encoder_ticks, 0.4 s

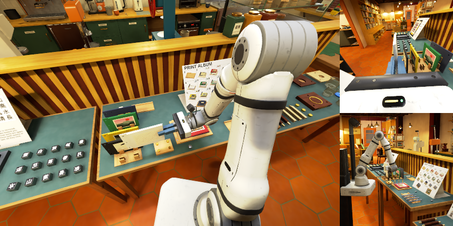R joints -9 24 139 72 87 16, 303 251 183, -42 90 -14, 90 43 1, 6. Torso joints 466. Base. Head 9 49. Camera 0 162 667, 65 10 -75, 16 -99 0
1950,2321,3631,2866,3036,2227,6,466,0,0,2048,2150,2605

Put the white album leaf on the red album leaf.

2109,2404,3499,2699,3115,2408,0,466,0,0,2048,2149,2606
